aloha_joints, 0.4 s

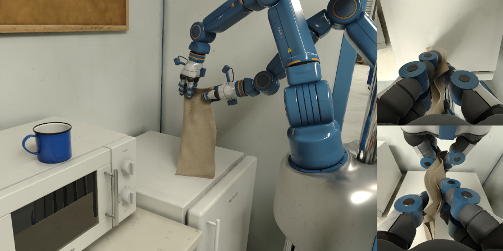R joints -51 52 2 111 18 -42 68, 421 313 1154, 66 68 -33, 71 -70 -4, 0, tips 0 -10 117, 16 6 119, -17 7 119. L joints -31 32 -62 97 4 48 109, 483 372 1157, 12 17 -98, 71 -70 -3, 0, tips 0 6 117, 19 -7 119, -17 -10 120. Torso joints 286. Camera -715 722 1426, 91 -27 -31, -27 -96 5
[-0.541, 0.554, -1.077, 1.687, 0.076, 0.837, 1.910, 0.00, 0.000, 0.006, 0.117, 0.019, -0.007, 0.119, -0.017, -0.010, 0.120, -0.888, 0.916, 0.034, 1.944, 0.316, -0.737, 1.189, 0.00, 0.000, -0.010, 0.117, 0.016, 0.006, 0.119, -0.017, 0.007, 0.119, 0.286]

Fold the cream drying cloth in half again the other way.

[-0.590, 0.481, -1.135, 1.693, 0.024, 0.885, 1.903, 0.00, 0.000, -0.011, 0.104, 0.015, 0.006, 0.111, -0.016, 0.008, 0.110, -0.979, 0.871, 0.005, 1.932, 0.417, -0.686, 1.158, 0.00, 0.000, 0.007, 0.105, 0.015, -0.007, 0.111, -0.015, -0.007, 0.111, 0.287]
